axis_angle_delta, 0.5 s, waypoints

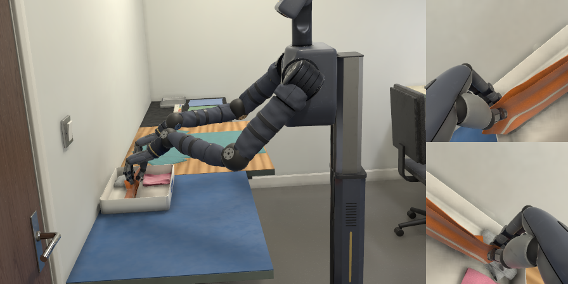R 705 -171 118, 26 3 -97, 96 11 26, 0, tips 13 37 126, 17 53 126, 4 51 126, -13 47 122, -28 49 110. L 695 41 114, 26 3 -96, -97 0 -26, 0, tips 14 -36 125, 19 -51 126, 4 -51 127, -13 -47 122, -28 -49 109. Base. Camera 247 1873 748, 7 -96 -26, -100 -6 -6

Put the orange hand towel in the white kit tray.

right position: -3.7 -0.4 -2.6; rotation: 0.13 0.71 0.70 1.8; thumb: 0.5 2.8 -1.0; index: 0.2 -1.7 -0.5; middle: 0.1 -0.7 -0.3; little: 0.0 0.0 0.0
left position: -3.7 -0.3 -2.6; rotation: 0.81 0.16 -0.56 2.7; thumb: 0.4 -2.6 -1.0; index: 0.0 1.4 -0.5; middle: 0.1 0.8 -0.4; ring: 0.0 0.0 0.0; little: 0.0 -0.1 0.0
